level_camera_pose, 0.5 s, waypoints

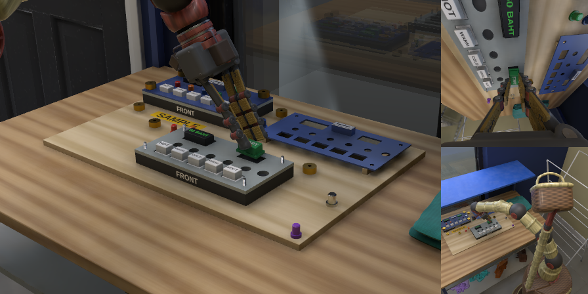R 29 504 1128, 42 87 -25, 65 -11 75, 19. Base. Camera 589, -1 42 91, 100 3 0
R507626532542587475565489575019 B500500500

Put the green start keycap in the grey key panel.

R507628531542587475565490575012
